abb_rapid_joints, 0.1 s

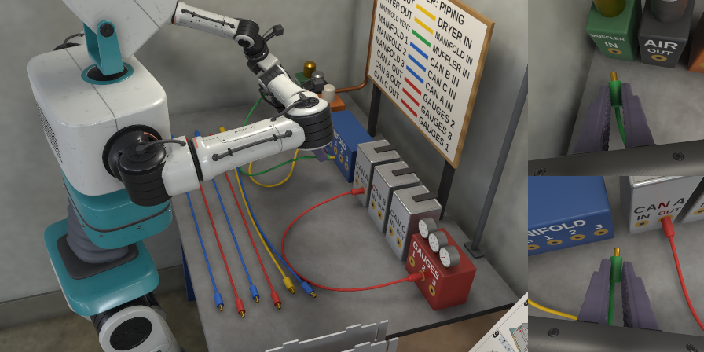R joints 97 14 -104 90 -113 82 -64, 569 -63 963, 47 -18 -87, -55 -83 -12, 14. L joints 101 41 -114 81 70 -59 53, 669 318 960, 51 17 -84, 11 -99 -13, 14. Torso joints 390. Base. Camera -178 -1025 1815, 40 68 -61, 86 -51 0
T_ROB_R: MoveAbsJ [97.4,13.6,-104.4,90.3,-112.8,82.2,-64.4], vmax, fine, tool0;
T_ROB_R: g_MoveTo 14.5;
T_ROB_L: MoveAbsJ [100.6,41.3,-113.7,80.9,70.0,-58.9,53.4], vmax, fine, tool0;
T_ROB_L: g_MoveTo 14.4;
Set_torso [390.2];
Set_base [0.0,0.0,0.0];

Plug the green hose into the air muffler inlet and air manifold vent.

T_ROB_R: MoveAbsJ [95.5,7.5,-104.0,82.5,-114.3,76.6,-71.9], vmax, fine, tool0;
T_ROB_R: g_MoveTo 0.0;
T_ROB_L: MoveAbsJ [99.2,43.2,-112.8,77.7,73.4,-54.1,39.3], vmax, fine, tool0;
T_ROB_L: g_MoveTo 0.0;
Set_base [-0.2,0.1,0.0];
